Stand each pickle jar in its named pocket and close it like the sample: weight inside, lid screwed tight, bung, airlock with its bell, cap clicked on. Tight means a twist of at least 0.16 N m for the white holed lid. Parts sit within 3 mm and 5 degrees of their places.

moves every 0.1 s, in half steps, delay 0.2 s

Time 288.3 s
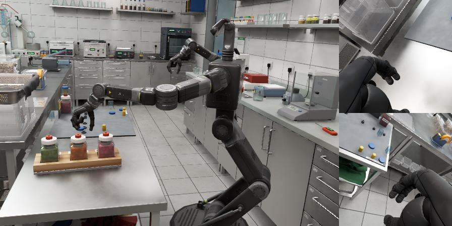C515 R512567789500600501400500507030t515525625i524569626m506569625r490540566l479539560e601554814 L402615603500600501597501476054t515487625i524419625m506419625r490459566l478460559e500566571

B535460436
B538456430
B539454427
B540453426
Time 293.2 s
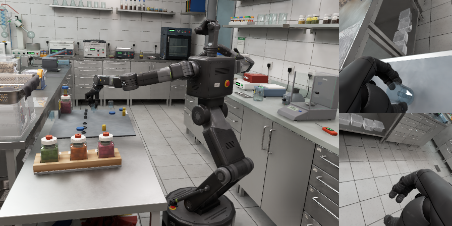C515 R561568867500600500416500554030t515525625i524569626m506569625r490540566l479539560e652554845 L376628757500600500574500432030t515475625i524430625m506431625r490459565l479460559e446571683

Lm500505499r500500497l500500498
hold
Lr500500497l500500498
hold
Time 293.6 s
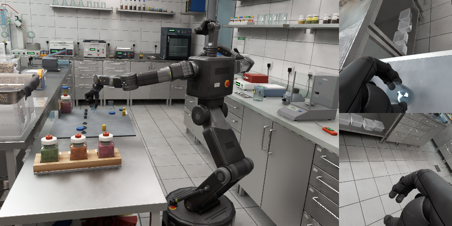C515 R561568867500600500416500554030t515525625i524569626m506569625r490540566l479539560e652554845 L376628756500600500574500432029t515475624i524430626m506431625r490460561l479460555e446571683

Lr500499497l500499498
hold
hold
Lt500491498r499499499l500499499
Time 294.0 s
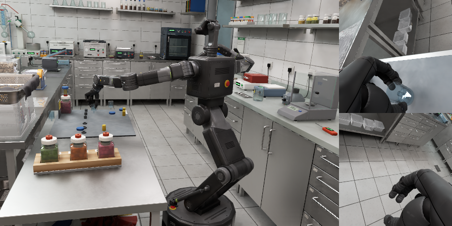C515 R561568867500600500416500554030t515525625i524569626m506569625r490540566l479539560e652554845 L376628756500600500574500432029t515475624i524430626m506432625r490459558l479460553e446571683

hold
hold
L500494500r500499499
L502490499
L502482499
